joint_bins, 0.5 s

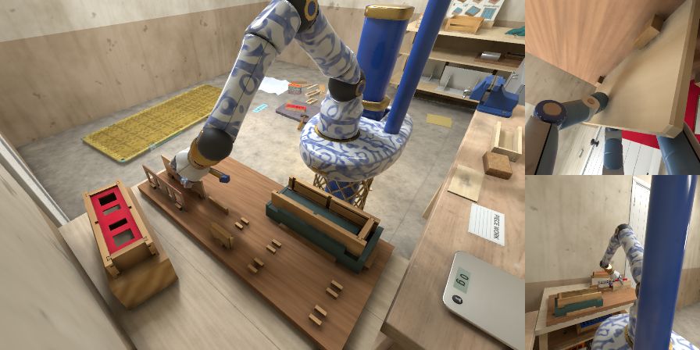R joints 10 43 6 94 -63 58 37, 562 -230 82, 0 -71 -71, 100 0 0, 2, tips 0 -13 146, 6 4 145, -5 4 146. Torso joints 533. Base. Camera 824 308 544, -57 -50 -65, -65 76 -1

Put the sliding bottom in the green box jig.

132 115 133 124 143 139 111 44 128 133 125 122 124 122 134 124 122 128 128 128 128
